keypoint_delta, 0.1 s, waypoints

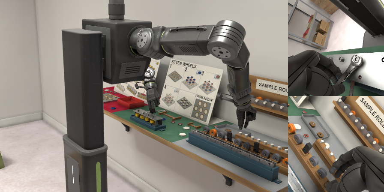R 397 489 1332, 0 100 0, 60 0 80, 16, tips 12 25 104, 20 54 105, 5 54 106, -8 33 55, -18 33 50. L 54 573 1783, 26 97 0, 5 -1 100, 6, tips 12 -30 104, 20 -48 104, 6 -48 105, -8 -35 47, -18 -32 46. Base. Camera 640, 0 27 96, 100 -1 0

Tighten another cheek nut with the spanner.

R500500500498500496503500503t500500500i500500500m500500500r500500500l500500500 L500500497501500490499500502t501486495i499504499m500507496r500501500l501500500 B500499500
